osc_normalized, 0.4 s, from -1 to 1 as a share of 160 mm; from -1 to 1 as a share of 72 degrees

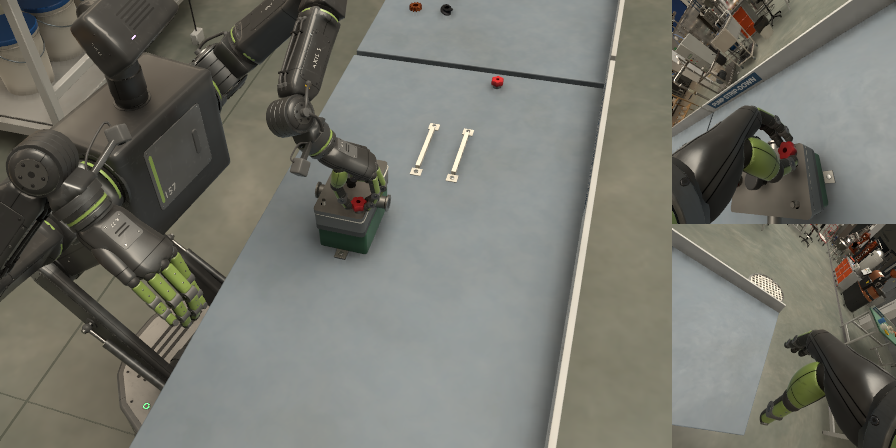R 378 -357 355, 0 0 -100, 100 0 0, 96, tips 15 -12 123, 21 106 124, 4 106 125, -13 107 122, -28 104 102. L 424 91 138, 0 1 -100, -89 -46 0, 21, tips 18 -29 124, 24 -64 125, 6 -66 125, -9 -40 61, -21 -40 55. Base. Camera 916 -759 1092, -38 59 -72, 88 48 -7

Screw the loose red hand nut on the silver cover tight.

[-0.002, 0.002, 0.001, 0.000, 0.000, 0.000, -1.00, 0.000, 0.000, 0.000, 0.000, 0.000, 0.000, 0.000, 0.000, 0.000, 0.000, 0.000, 0.000, 0.000, 0.000, 0.000, -0.010, -0.001, -0.014, 0.000, 0.013, -0.612, 0.87, -0.013, 0.001, -0.002, 0.000, 0.000, 0.000, 0.000, 0.000, 0.000, -0.005, -0.004, -0.025, -0.004, -0.004, -0.021, 0.000, 0.000, 0.000]
